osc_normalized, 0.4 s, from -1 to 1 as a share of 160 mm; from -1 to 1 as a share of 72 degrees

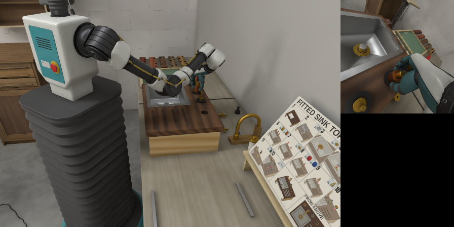R 542 -316 183, -1 1 -100, 35 94 1, 34, tips 15 22 125, 24 70 125, 6 71 125, -10 41 66, -21 39 60. Base. Camera -581 -839 786, 72 45 -54, 53 -85 1

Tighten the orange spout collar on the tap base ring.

[0.003, -0.002, -0.002, -0.005, 0.003, -0.272, 0.67, 0.007, 0.034, -0.007, -0.002, 0.002, -0.007, 0.000, -0.004, -0.002, 0.000, 0.000, -0.006, -0.002, 0.000, -0.007, 0.000, 0.000, 0.000]
